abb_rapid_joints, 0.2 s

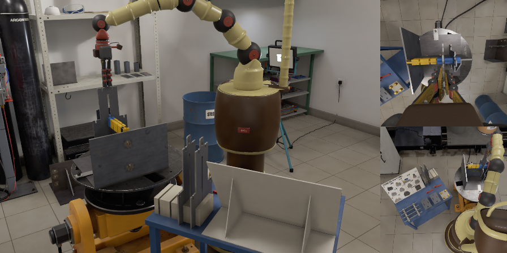R joints 61 40 13 56 0 71 -18, 398 -665 1055, 0 0 -100, -69 -73 1, 5. Torso joints 225. Base. Camera 1953 131 1439, -91 -22 -34, -23 97 -1
MoveAbsJ [61.1,39.5,13.0,56.2,-0.2,70.7,-17.6], vmax, fine, tool0;
g_MoveTo 4.6;
Set_torso [225.3];
Set_base [0.0,0.0,0.0];

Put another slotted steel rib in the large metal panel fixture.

MoveAbsJ [61.0,40.4,14.6,57.2,-0.3,67.4,-17.5], vmax, fine, tool0;
g_MoveTo 0.0;
Set_base [-0.1,-0.2,0.0];
